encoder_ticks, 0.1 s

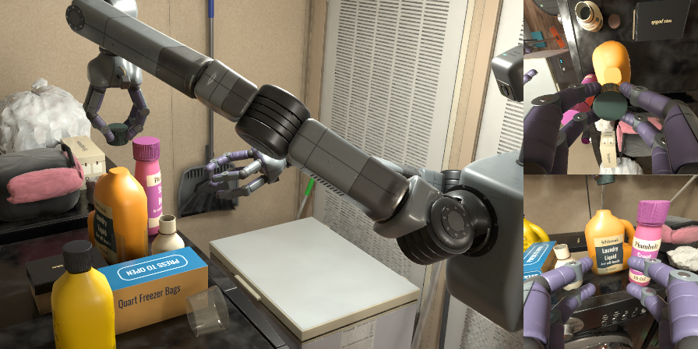R joints 66 4 -68 93 61 -35 94, 614 400 1477, 21 94 -26, 98 -21 0, 48, tips 22 -34 176, 22 34 176, -22 34 176, -22 -34 176. L joints -41 136 24 26 -47 103 55, 653 631 1627, 12 -1 -99, 9 100 0, 24, tips 23 21 175, 22 -22 175, -22 -22 175, -22 22 175. Torso joints 939. Camera -562 994 2014, 79 -49 -37, -51 -86 3
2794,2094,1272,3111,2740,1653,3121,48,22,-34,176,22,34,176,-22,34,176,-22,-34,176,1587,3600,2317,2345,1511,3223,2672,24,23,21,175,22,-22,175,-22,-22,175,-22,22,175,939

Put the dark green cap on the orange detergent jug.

2794,2093,1271,3112,2737,1653,3123,49,22,-34,176,22,34,176,-22,34,176,-22,-34,176,1614,3580,2311,2389,1497,3209,2684,9,22,15,173,22,-15,173,-22,-15,173,-22,15,173,939
